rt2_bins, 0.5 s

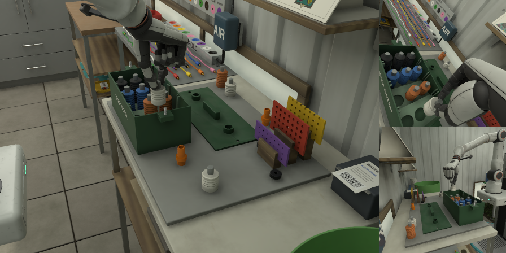R 554 105 206, 4 4 -100, 79 61 6, 1, tips 21 50 176, 23 81 178, 10 64 89, -14 61 80, -31 59 72. Base. Camera 321 -763 612, 30 80 -52, 94 -35 0

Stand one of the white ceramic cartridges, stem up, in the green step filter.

0 128 128 79 128 130 128 255 128 128 128 128 128 128 128 128 128 128 128 128 128 128 128 128 128 128
